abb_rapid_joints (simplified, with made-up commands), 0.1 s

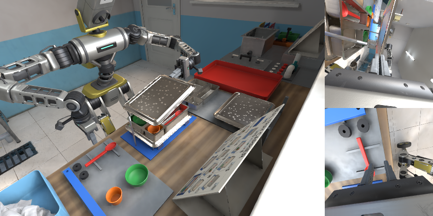R joints 104 72 -120 119 -94 74 -46, 362 -314 887, 0 0 -100, -100 -4 0, 30. L joints 45 62 -52 98 -29 59 4, 435 145 1023, 3 -99 -14, 0 -14 99, 4. Torso joints 408. Base. Camera 981 -453 1448, -58 54 -61, 72 69 -7
T_ROB_R: MoveAbsJ [104.3,72.0,-120.1,118.9,-94.1,73.6,-45.7], v10, fine, tool0;
T_ROB_R: g_MoveTo 29.9;
T_ROB_L: MoveAbsJ [44.9,61.7,-51.9,98.2,-29.0,58.7,4.3], v10, fine, tool0;
T_ROB_L: g_MoveTo 3.6;
Set_torso [408.3];
Set_base [0.0,0.0,0.0];

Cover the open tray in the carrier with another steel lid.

T_ROB_L: MoveAbsJ [41.7,59.5,-52.5,96.9,-29.5,57.8,0.3], v200, fine, tool0;
T_ROB_L: g_MoveTo 0.0;
Set_base [-0.1,0.0,0.0];
